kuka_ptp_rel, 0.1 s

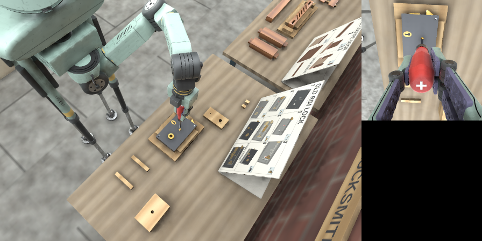R joints -75 116 64 105 56 105 -133, 618 90 204, -1 -2 -100, 100 3 -1, 26. Torso joints 597. Base. Camera 847 -228 930, -26 36 -90, 78 63 3

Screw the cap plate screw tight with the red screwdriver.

PTP_REL {A1 -0.17, A2 0.05, A3 -0.04, A4 0.30, A5 0.04, A6 -0.25, A7 -7.41}
GRIP(0.0)
